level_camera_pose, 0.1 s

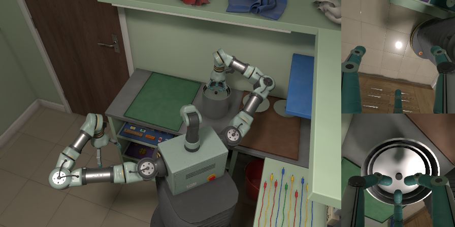R 241 1167 1264, -1 100 0, -21 0 -98, 27, tips 0 -22 132, 19 11 132, -19 11 132. L -383 1209 846, 0 100 0, 92 0 40, 142, tips 0 82 147, 71 -41 147, -71 -41 147. Base. Camera 1351, -2 74 68, 100 3 0
R560792566499600500479500402027t500500500i500500500m500500500 L404802462500600500592500540142t500500500i500500500m500500500 B500500500

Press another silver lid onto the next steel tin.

R564785575500600500479500402028
